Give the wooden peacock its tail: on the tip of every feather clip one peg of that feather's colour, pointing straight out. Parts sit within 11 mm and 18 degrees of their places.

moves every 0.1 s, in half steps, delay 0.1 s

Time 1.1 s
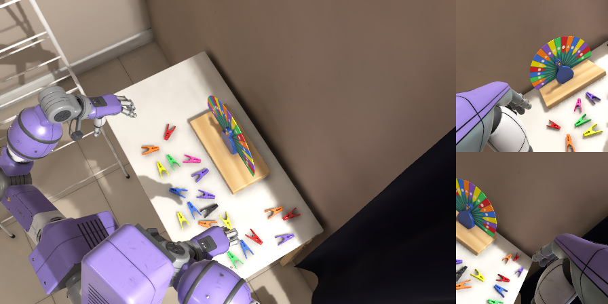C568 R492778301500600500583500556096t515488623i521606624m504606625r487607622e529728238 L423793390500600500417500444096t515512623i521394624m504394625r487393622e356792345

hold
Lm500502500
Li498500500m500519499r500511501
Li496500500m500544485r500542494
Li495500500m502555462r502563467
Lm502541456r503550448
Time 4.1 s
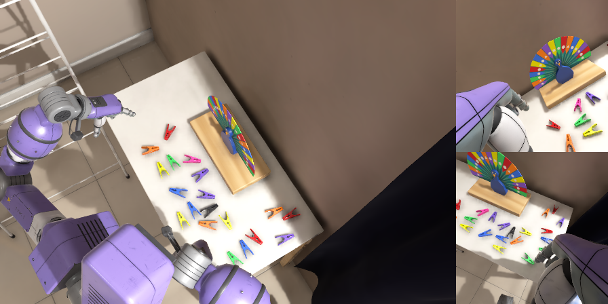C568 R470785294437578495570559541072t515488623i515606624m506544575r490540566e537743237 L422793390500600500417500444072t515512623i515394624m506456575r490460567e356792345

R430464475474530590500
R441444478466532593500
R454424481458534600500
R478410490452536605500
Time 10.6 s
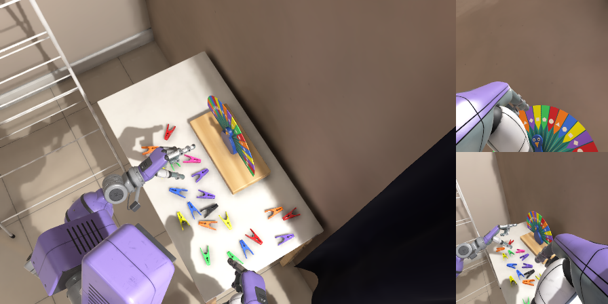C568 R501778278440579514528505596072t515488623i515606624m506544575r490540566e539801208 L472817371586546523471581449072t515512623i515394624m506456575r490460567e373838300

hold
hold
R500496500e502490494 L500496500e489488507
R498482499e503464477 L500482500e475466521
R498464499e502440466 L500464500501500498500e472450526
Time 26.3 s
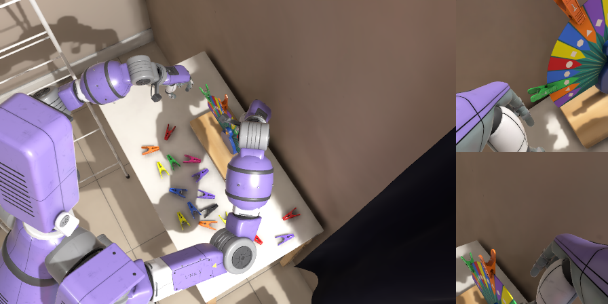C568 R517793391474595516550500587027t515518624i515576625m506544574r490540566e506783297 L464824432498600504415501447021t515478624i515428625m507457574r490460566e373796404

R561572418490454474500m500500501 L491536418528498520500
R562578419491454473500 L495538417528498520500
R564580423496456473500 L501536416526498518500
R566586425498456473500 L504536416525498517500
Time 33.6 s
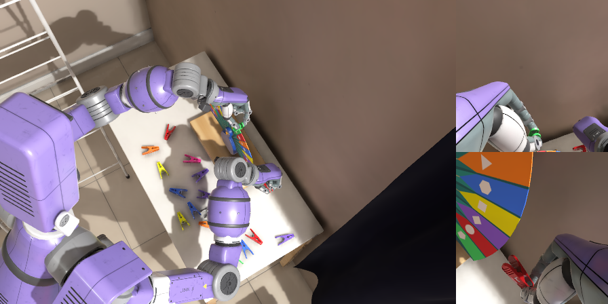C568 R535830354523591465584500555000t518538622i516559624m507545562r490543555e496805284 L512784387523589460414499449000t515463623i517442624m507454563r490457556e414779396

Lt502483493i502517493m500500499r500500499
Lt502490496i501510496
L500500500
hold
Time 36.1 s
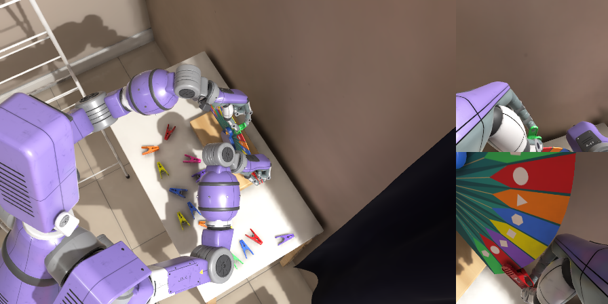C568 R529831361523589461586500551000t517538622i516559624m507545562r490543555e492805294 L512793391525587458414500450006t515467624i515438625m507454563r490457556e411784395

hold
Rt501502498i501497498 Lt500500499i500500499
R503500497t501503498i501497498 L501498498t500500499i500500499
R508498486t500498499i500501499m500499502r500499502 L504484495t500505500i500496500m500501501r500501501
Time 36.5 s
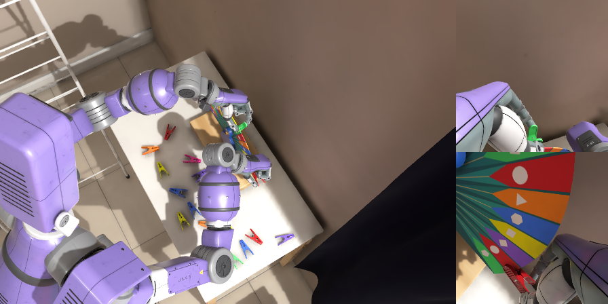C568 R529831361523589461586500551010t516530624i515566626m507545562r490543555e492805294 L512793391525587458414500450012t514471625i515434626m507454563r490457556e411784395

R511496470t499492500i500507500m500499506r500499505 L500470490t500512500i500489500m500501505r500501505
R497494443503500503500t498491501i499508500m500498507r500498508 L474468469t501514500i501487500m500501506r500503507
R474496420509498505500t498492501i500507500m499499507r500498506 L445478451t500508500i500494500m499500506r500502507
R462500403514498508500t499497501i500501500m499500506r500499505 L427508441t500502500m499500506r500501505
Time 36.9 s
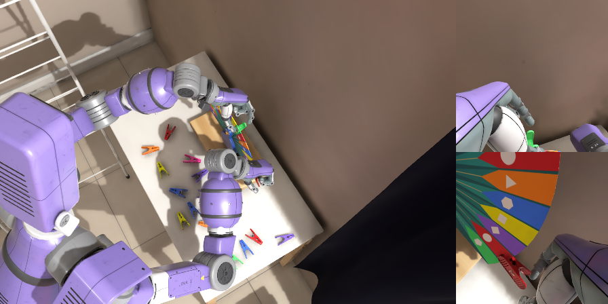C568 R530831354523589461586500551019t516524623i515571625m507543568r490541560e494806288 L511788387525587458414500450026t515481624i515424625m507456567r490458560e412783395

R461504392520496513500 L421540439499496502500t500499500i500502500m500501505e440554508
R468512390528494520500t500501500r500500502 L429570445502488504500
R474518389534494522500 L436590451505476507500r500500501
R482520401535494523500m500500501r500500501 L447596460508468506500m500500501
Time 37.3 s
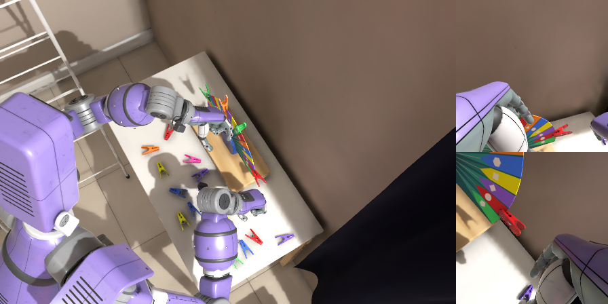C568 R521832332515596477584500554023t515521624i515573625m506543573r490540565e491810259 L495795375526588460416500446028t515483624i515423625m506457573r490460565e400794397

R489524412534492525500 L452600464508464509500
R493528423533492526500 L458602466508460509500
R495532429534492528500 L462606467508456512500
R498538432536492529500 L467610471508452512500e494550447
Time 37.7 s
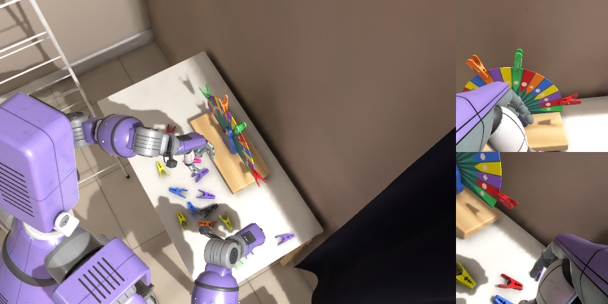C568 R518837314498600502581500559022t515521624i515573625m506543574r490540566e481801226 L485816368531591473433500425028t515483624i515424625m506457574r490460566e391807390

R500546433537492530500 L471612472507452513500e499546443
R500548446536494526500 L479608475507452513500e507540437
R500548462531496522500 L486604479507454513500e514534434
R498546480522498518500 L495586483504466511500e515524446
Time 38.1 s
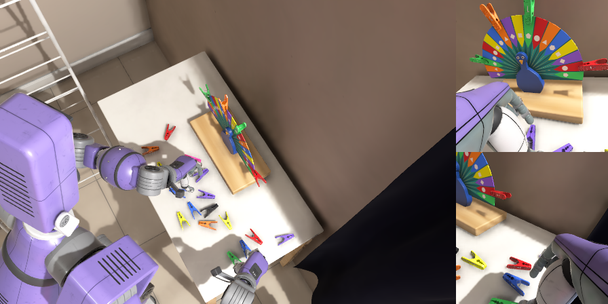C568 R516846302476593528577500564022t515521624i515573625m506543574r490540566e468794211 L478840362529595488464500407028t515483624i515424625m506457574r490460566e391818377

R497538495514498511500 L502558491502480507500e512514466
R496522502 L503528497
hold
L500500500500500500500
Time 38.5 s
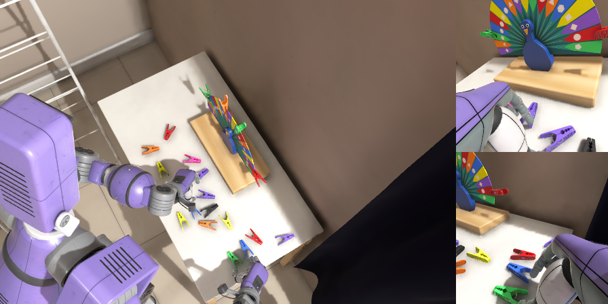C568 R516853300468587538576500565022t515521624i515573625m506543574r490540566e466795211 L478853360526597495481500402028t515483624i515424625m506457574r490460566e393821369

hold
Rt500501500 L502502501
R497508500t500504500i500496500 L507516501
R493518502500498503500 L514532498
R492526504 L515538497
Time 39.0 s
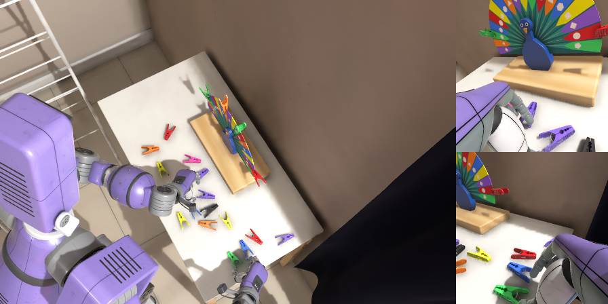C568 R515854300468587538576500565021t515522624i515572625m506543574r490540566e466795211 L479855360526597495481500402028t515483624i515424625m506457574r490460566e393821368

R492528507500500500500t500503500i500498500 L512532497500498500500
R492528507t499500500i499500500 L507518498
R495522506t500501500i500499500 L501506498500500500500
R496514505t500506499i500494499m500500498r500500498
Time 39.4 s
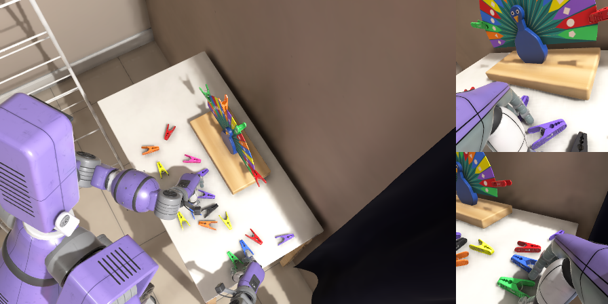C568 R514860301467587538575500566016t515526624i515569625m506543574r490540566e465798213 L481861360526597495482500402028t514483624i515424625m506457574r490460566e395822366

Rt500501500i500500501m500501500r500499500 Lt501500500
Rt500499500i500501500r500500501
Rt499497501r500500501
Rt499500500i499499500m500500501 Lt501498500i500502500
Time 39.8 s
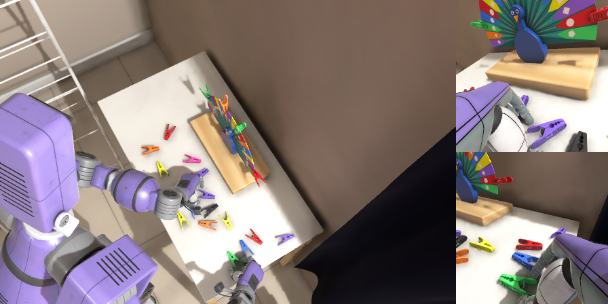C568 R513861302467587538575500566013t516527624i516568625m506544573r490540566e465798213 L481861360525597495481500402027t514482624i515424625m506457574r490460566e394822366

Rt499503500i499497500 L500502500t501496500i500505500
Rt499504500
Ri500495500 Li500504500
Rt499504500 Lt500496500i500504500
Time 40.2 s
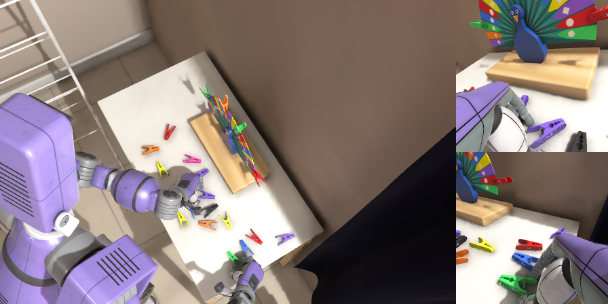C568 R513861302467587538576500566012t516528624i515568625m506544574r490540566e465799213 L481861360525597495481500402024t515481624i515427625m506457574r490460566e395822366

Rt500509497i501490497m500500499r500500499 Li500504500
Rt502522492i504479492m500500497r500500497 Lt500496500i500505500
Rt503532486i506469486 Lt500495500i500505500
R500502500i505471487m500500497r500500497 Li500505500
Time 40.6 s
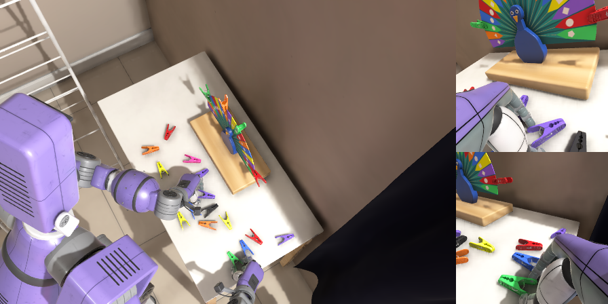C568 R513861302467587538575500566009t516530624i515565625m506544573r490540565e465799213 L481861359525597495481500402020t515479624i515432625m506457574r490460566e395822366

Rt502522492i503480492m500500497r500500497 Lt500495500i500505500
Rt501510497i502490497m500500497 Lt500495500i500505500
Rt501507498i501493498m500500497r500500497 Lt499495500i500505500
Ri501491497m500500497r500501497 Lt500498500i500501500
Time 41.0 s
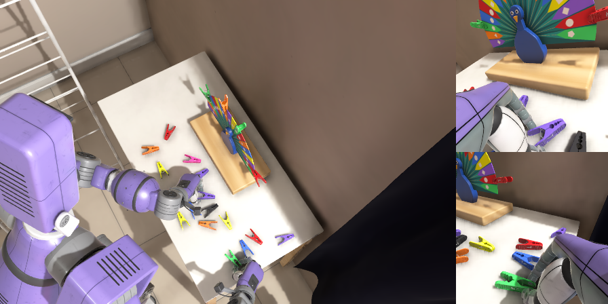C568 R513861302467587538575500566001t516536623i516560624m506544569r490540561e465799213 L481861359525597495481500402014t515476625i515437626m506457574r490460566e395822366

Rm500500497 Lt501486497i502512496m500500499r500500499
Rm500500497r500501497 Lt502474491i504523490m500500497r500500497
Rt501514495i503485495m500500497r500501498 Lt503465486i506531484
Rt501518494i503482494m500501498 Lm500500497r500500497
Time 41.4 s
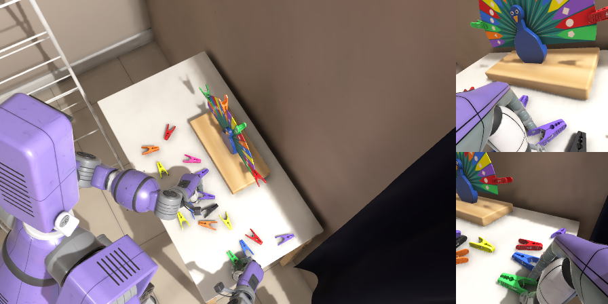C568 R513861302467587538575500566007t516532624i515564625m506544565r490541558e465799213 L481861359525597495481500402009t516473624i516441625m507456573r490460565e395822366

Rt501521492i503479492m500501498r500501499 Lt503479492i504519491m500500497r500500497
Rt501514496i502486496r500501499 Lt502488497i502512496m500500497
Rt501512496i502488496r500501499 Lt502491498i502509497m500500497r500500497
R500500500i502489497 Lm500500497
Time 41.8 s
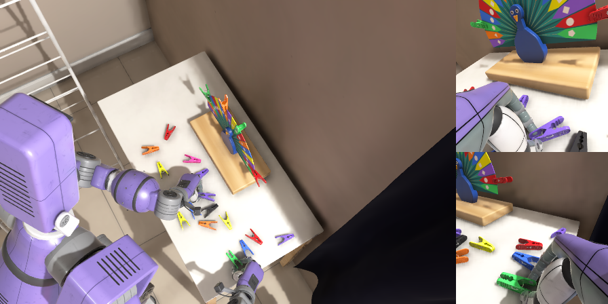C568 R513861302467587538575500566005t516533623i515562624m506545563r490543556e465799213 L481861360525597495481500402002t515467623i516445624m507456569r490459561e395822366

R500492500 Li502511496m500500497r500499497
R500482500
R500468503i502487496 Lt503485495i502516493m500500497r500499498
R505456507 L500500500t503482494i503519492r500499498
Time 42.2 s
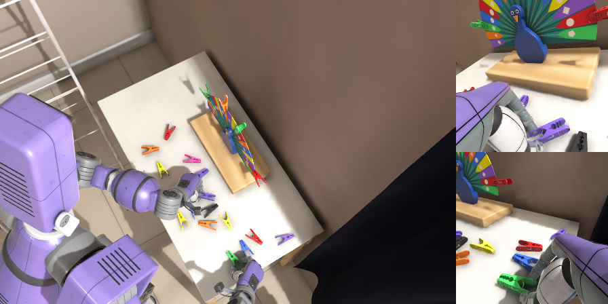C568 R513859302467587538575500566008t516532624i516564625m506545562r490543555e465798213 L481861360525597495481500402005t515469624i517442625m507456566r490459558e394822366

R509452520502504501500 L500484500i503518492m500499498
R514456534502506501500 L499464504500502500500t502489497i500511496m500499498r500499499e506492515
R518462545502506501500 L492448532498516499500e485482547
R520470552502506501500 L485442567498532499500t503489497e457474579
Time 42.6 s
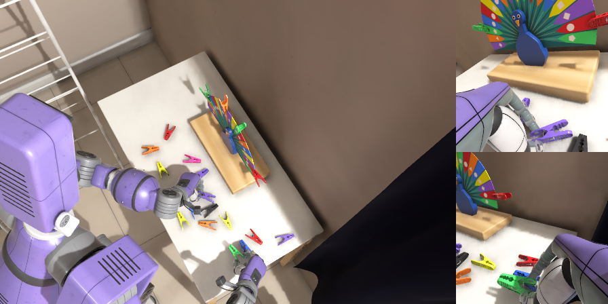C568 R515850306468586539577500564008t516532624i516564625m506545562r490543555e468796212 L481857360525597495481500402004t515468623i519444624m507455563r490458556e395821367

R522478556502506501500 L477454599500542497500e432464597
R522482559502508501500 L470466620498548496500e413452605
R522486559502508501500 L470474630497548497500t503484495i503515494e408440598
R523490557503506500500 L473480630497546497500t503480493i503518492e419434581
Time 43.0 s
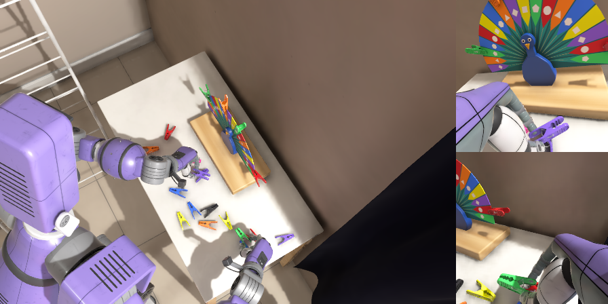C568 R520845318468585541580501560008t516532624i516564625m506545562r490543555e475799220 L476848379524596487454500411006t516470624i516443625m507455562r490457556e382814386

R523490557503506500500 L475484631497544497500t503477492i504521491e431430567
R523492557502506501500 L476486632497540497500t503475490i505523489
R523492557502506501500 L480488630497536497500t503474489i505524487
R523494557502506501500 L484490626497532497500t503473488i506526486
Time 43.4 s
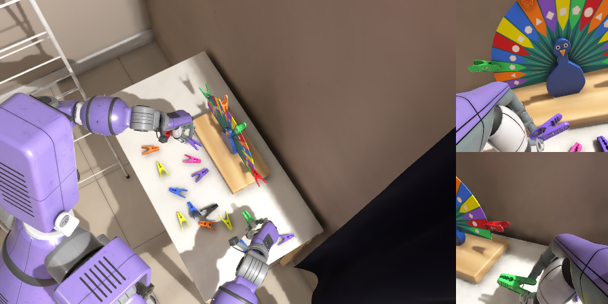C568 R525842330470585544583500556008t516532624i516564625m506545562r490543555e481805230 L471844406519596478427499431002t517467623i516445624m507455562r490457556e367799401

R523494557502506501500 L489490622498526496500t503471488i506528486
R525494558503506500500 L498490621500520497500
R523496557 L516492611498512499500
R523498554502504501500 L535492600
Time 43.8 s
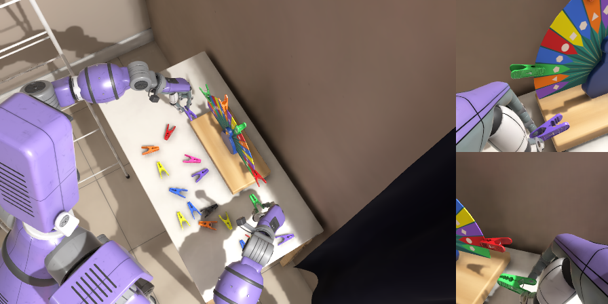C568 R530841343471584546585501553008t516532624i516564625m506545562r490543555e485810243 L468841433517595473415500447001t517466623i516445625m507455562r490457556e370790407

R520498542 L546496568i506529484
R513498528 L543500529
R504498514 L529500508
hold
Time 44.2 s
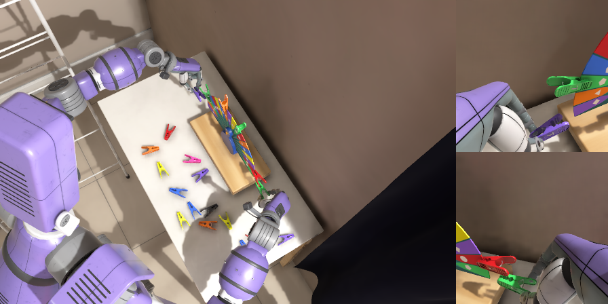C568 R534841352471583547586501551008t516532624i516564625m506545562r490543555e488811253 L477840448516594471414499449001t517466623i516445625m507455562r490457556e389786406

R500500500 L500502500503500500500t502478491i505524488
Lt500486495i503516493r500499499
Lt500490497i502513495
hold
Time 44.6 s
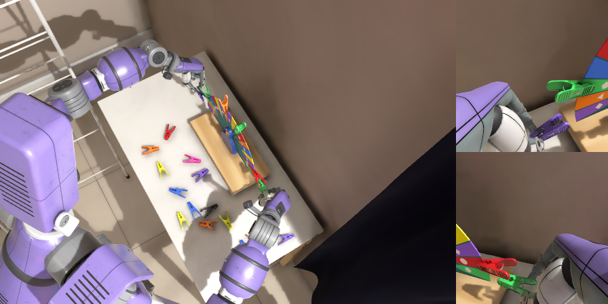C568 R534840353471583547586501551008t516532624i516564625m506545562r490543555e488811254 L478840448516595473414500449002t517466623i516444625m507455562r490457555e391786405

Lr500500501
hold
R501502498 Lt501486496i502513495
hold
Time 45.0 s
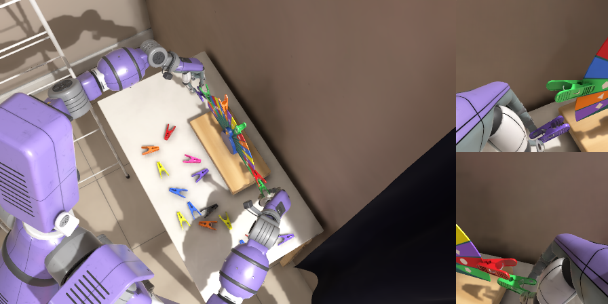C568 R534840353471583547586501551008t516532624i516564625m506545562r490543555e488811254 L478840448516595473414500449005t516469624i516444625m507455562r490456556e391786405

hold
hold
R494498508498500499500 L505498494
R490496512 L508496486502500501500
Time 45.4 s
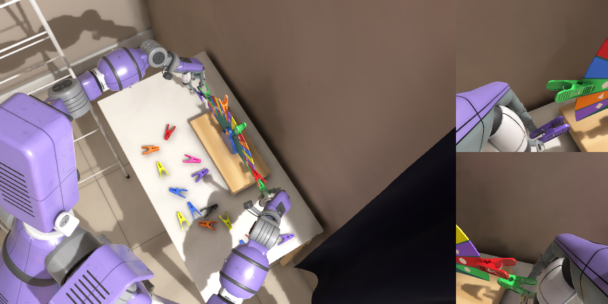C568 R534841353471583547586501551008t516532624i516564625m506545562r490543555e488811254 L478840448516595473414500449005t516469624i516444625m507455562r490456556e391786405

R490496512500500497500 L507496488
R494498508 L503498493
R497500503498500499500
L501500498
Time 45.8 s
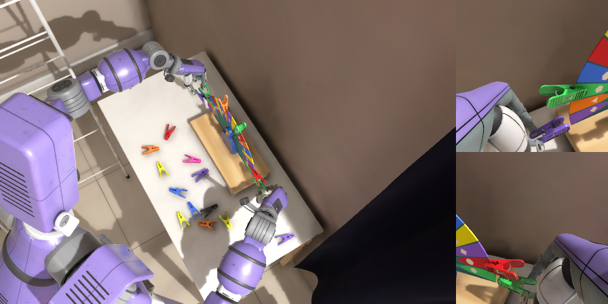C568 R532840355473584547586500551008t516532624i516564625m506545562r490543555e488812255 L479840446516595474414500449005t516469624i516444625m507455562r490456556e390786405

L501500498
hold
R499500502t502512497 L501500498
R494498511 L506500489
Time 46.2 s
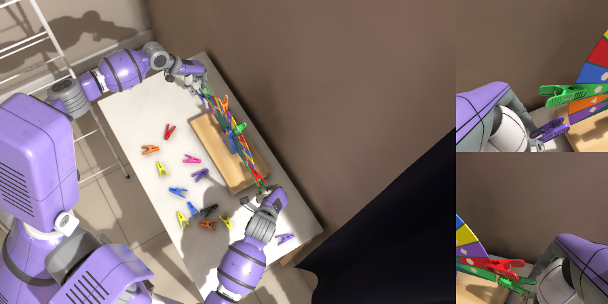C568 R532840355473584546586500551008t516532624i516564625m506545562r490543555e488812255 L479840446516595474414500449005t516469624i516444625m507455562r490456556e390786405

R489498520 L512500479
R488498524 L514500476
R488498521500502500500 L512500479
R493498512 L508500486
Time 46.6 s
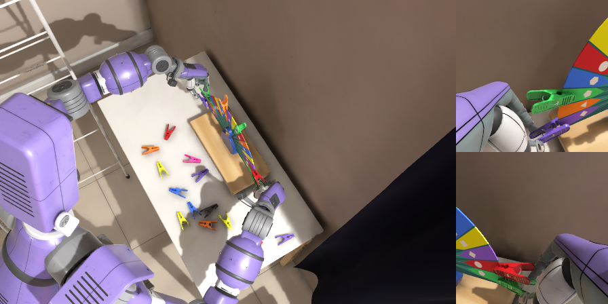C568 R530840359473584546586500551009t516531624i516564625m506545562r490543555e487813258 L482839442516595474414500449005t516469624i516444625m507455562r490456556e390787405

hold
hold
hold
Rt501507498i501493498 L499498502t501493498i501507498
R501502498t501500500i500499500 Lt500499500i500501500
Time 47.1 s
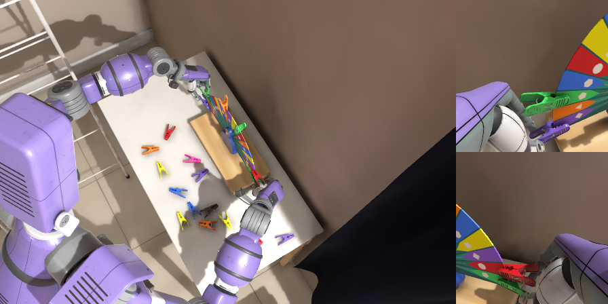C568 R530840360473584546586500550009t516531624i516564625m506545562r490543555e487814259 L483840441516595474414500449005t516469624i516444625m507455562r490456556e390787405

Rt500499500i500501500 L500500503t500501500i500500499
Rt500499500i500502500 Li500502499
Rt500498500i500502500 L499500502t500499499i500502499
R501500498t500498500i500503500 L497500503t500499499i500501499
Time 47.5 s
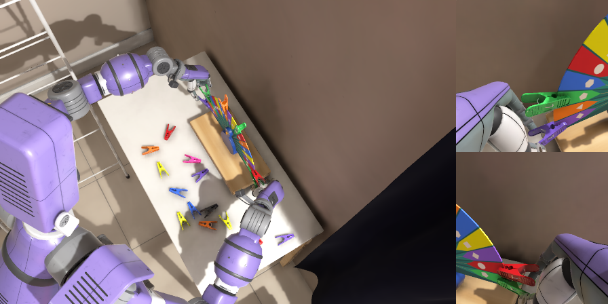C568 R530840360473584547586500550012t517528624i516566625m506545562r490543555e487814259 L483839441516595473414500449012t516474625i515439626m507455562r490456556e390787405

R505500491t499491500i500508500m500499504r500498504 L490502515t500505499i500491499m500501504r500502504
R509502482t499490500i500508500m500499506r500499505 L477502525t499511499i500483498r500503506
R505502465m500500507r500499506 L449502513505500504500t499513500i500482499m500501508r500503507e448498517
R499502448i499503500m500500506r500499506 L419504489509502508500t499506500i500492500r500501505
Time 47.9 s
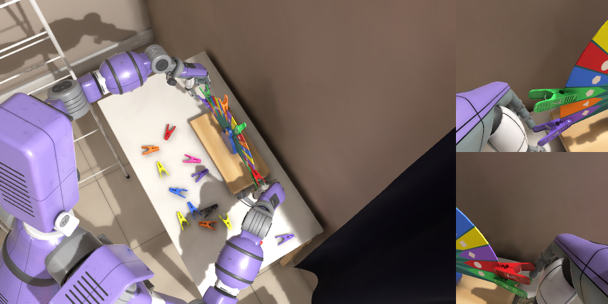C568 R531840358473584547586500550022t516521625i516573625m506544566r490542559e487813258 L480840444516595474414500449021t516479624i515431625m507456565r490458559e389787405

R492502437502500501500m500500505r500499505 L410504459517502511500t500499500i500500501m499500506r500500504
R487504430503500503500m500500504 L417504431524502514500m499500504
R488508426505500504500r500500502 L434506403531502519500
R489506427505498504500 L452508387535504523500
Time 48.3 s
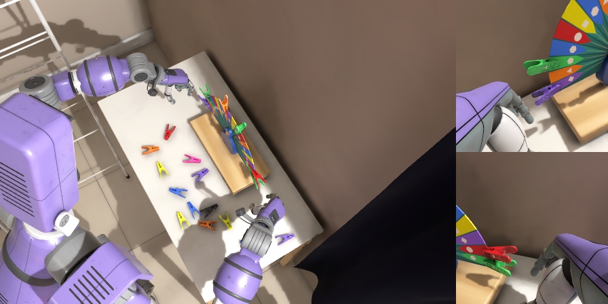C568 R529841345473584548587500550027t515518624i515576625m506544573r490541565e484811245 L462841437508599486414500450029t515484624i515423625m506457573r490459565e367787409

R490508426505500504500 L469508375538504523500
R490510426505500504500 L483508374539502521500
R492512427506500505500 L492510373541502523500
R494512428507500503500 L498512375540502524500e580546474
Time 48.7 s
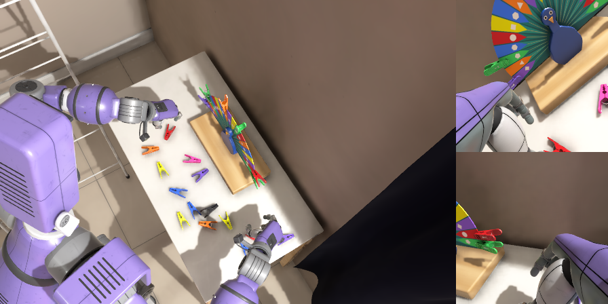C568 R527842329471581551586500550028t515517624i515576625m506544574r490541566e479805229 L454842412492599514413500451028t515483624i515424625m506457574r490459565e362791406

R494516428507500503500 L502516373541502525500e603550462
R491522428506500505500 L506522371544502525500e616554445
R492532437506500505500 L507532380545504523500
R492540450506500505500 L506538400541502523500
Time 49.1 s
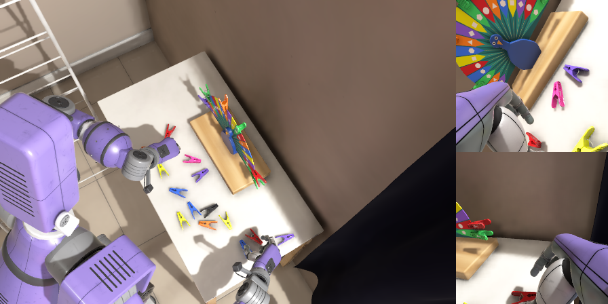C568 R525845314468577555587500550028t515517624i515576625m506544574r490541566e472799218 L453846386477587543412500453028t515483624i515424625m506457574r490459565e381802398

R490538471505500504500 L503538433532502518500
R493530492 L500532472518502509500
R496518502 L498520493
R499506502 L498508499502500501500
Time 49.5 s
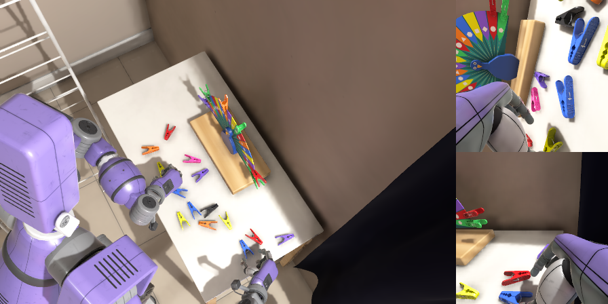C568 R524853307467574558587500550028t515517624i515576625m506544574r490541566e467801216 L453853372468571562411500454028t515483624i515424625m506457574r490459565e395810385

R500500500500500500500
hold
R500500500
hold
R497510503t499505500i500495500 L499510504t500496500i500505500
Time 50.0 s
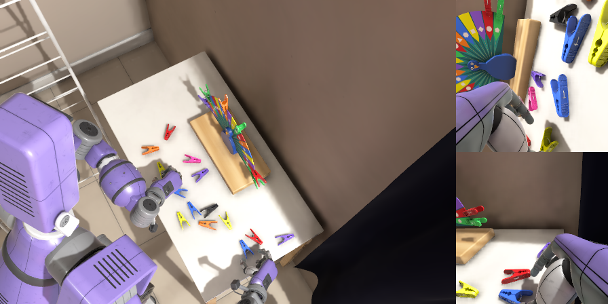C568 R523854307467575558587500550028t515517624i515576625m506544574r490541566e467802216 L453854372467571563411500454028t515483624i515424625m506457574r490459565e395810385

R494528508 L497526510
R494536511t499505500i500495500 L494536513i500505500
R494536511t500504500i500495500 L494538513t500497500i500505500
R497524507t500504500i500495500 L495526509500502500500t500497500i500505500
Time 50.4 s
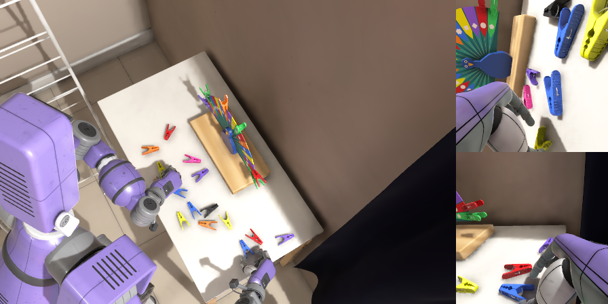C568 R522858308466574558587500550021t515522624i515572625m507544574r490541566e466804218 L452858374467571563411500454022t515480624i515428625m506457574r490459565e393811385

R497512503t500504500i500495500 Lt500497500i500505500
R499504502t499505500i500495500 L500502500t500497500i500505500
Rt499505500i500495500 Lt500496500i500505500
Rt499505500i500494500 Li500506500
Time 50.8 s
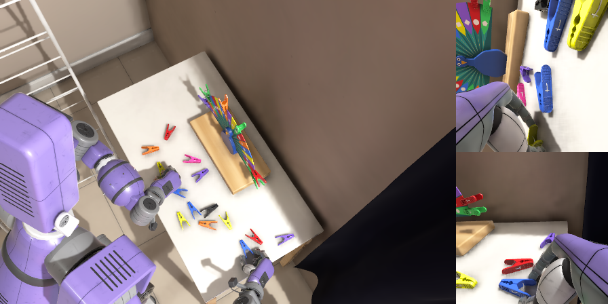C568 R522861309467574558587500550015t516526625i515566626m507544574r490541566e465806220 L452861375468571563411500454017t515477624i515432626m506457574r490459565e392812385

R498504499500498500500t499502499i500498499 Lt500496500i500507499
R498494499t500514496i502486496m500500499r500500499 L500492500t500496500i501507499
R498478499t501526491i504475490m500500497r500500497 L500472500t500499500i500504499
R501454506498500499500t503529489i505472488 L507444503493498497500t501488497i502513496m500500499r500500499
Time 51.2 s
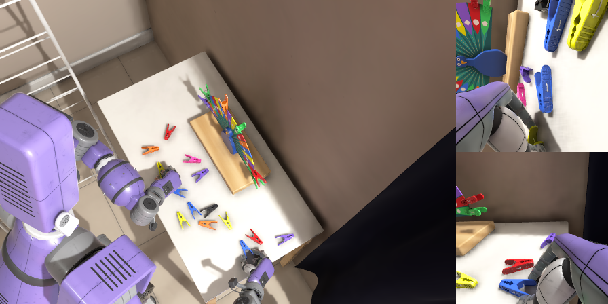C568 R522861309466574558586500551011t516528624i515564625m507544574r490541566e466806220 L452861375468571563411500454013t515474624i515437626m506457574r490459565e392812385

R499438514493500497500t502520494i503481493m500500497r500500497 L518416509480498489500t502480494i503519493m500500497r500500497e498468534
R499422530488500493500t501511496i502489496m500500497r500500497 L533396516467498484500t502482495i503517494e496460543
R499412546482500491500m500500497 L548386523456498478500t502480494i503519493m500500497r500500497e495458542
R501412560479500488500t502515495i503485494m500500497r500500497 L557388525455498477500t502479493i504521492m500500497r500500497e498464534
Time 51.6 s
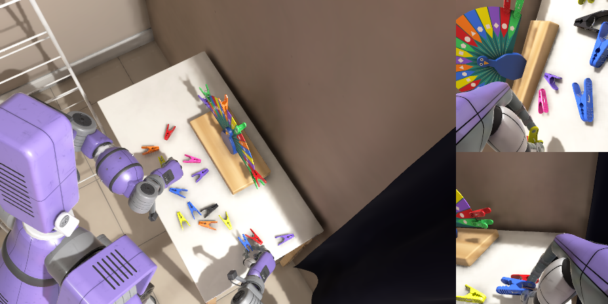C568 R522848312469578554586500551003t516534623i516559624m507544570r490541562e470799217 L456844377473581552411500454008t515471624i516440625m506457571r490459563e392806391

R501408570477500487500t503520492i503481492m500500497 L561386529453498475500t502481494i504519493m500500497e505464529
R501410572477500487500t503524491i503478491m500500497r500501497 L563390530452498474500t501489497i502511496m500500497r500500497e510466523
R502414574476500486500t503526490i504476489m500500497r500501497 L567390531452498474500m500500497e515468517
R502422571477500487500t503527488i505474487m500500497e578494591 L567396531453498472500t502488496i499512495m500500497r500499497e521470509
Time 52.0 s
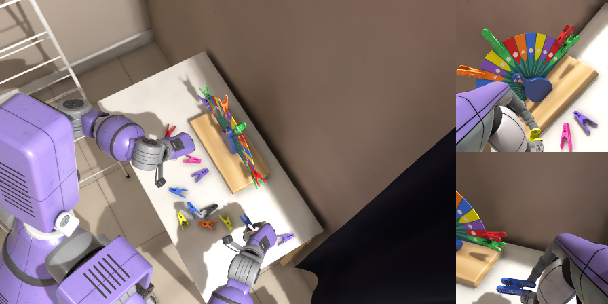C568 R522829326477589540586500551003t516534623i516558624m507544566r490541559e484797225 L469821381489597519412499452005t515469623i519442625m506457568r490459560e392798398

R504424572477500487500t503525489m500501498r500501498e570502610 L571396534451496471500t502488497i500512496m500500497
R504428578477500487500t503527488i504473486m500501498 L572404535450496473500t503484495i502516494r500499498
R506424585477498484500t504527488r500501499 L577406539451498471500t503481494i503519493m500499498r500499499
R509432592476498486500t503524490i504475488 L580418541451498471500t503477492i504522491r500499499
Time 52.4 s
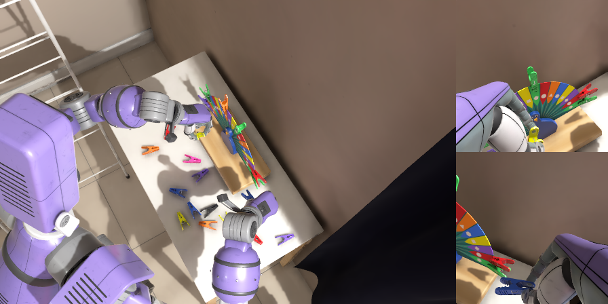C568 R523813341486596523586500550000t516536623i517557624m507545563r490542556e500797248 L486798387509598483413499451008t515471624i516440625m506456564r490458557e399792399

R510440596476500486500t503521492i503478491 L585430545450496470500t503475491i505524489m500499499r500499499
R513460582480500487500t503516494i503483493 L574460542457496473500t503474489i505525487e527474496
R513480564488500490500t502510497i500489496 L559488535469498481500t502475489i505526486e516480500
R510496539494500495500 L537504524486498489500t503474488i506528486e510492498
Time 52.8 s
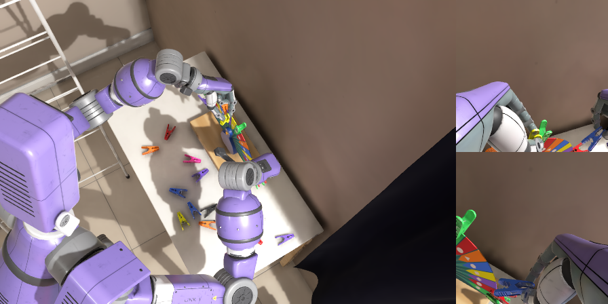C568 R526802360496600506586501551001t516535623i519557625m507545562r490543555e507791279 L503783395528582450413499450001t517466622i516444624m506455563r490457556e407785398

L517510508495498496500t502474489
Lt502477491i505525488
R501500498501500498500 Lt501485495i503518493m500499499
R500500500 Lt501491497i502511496
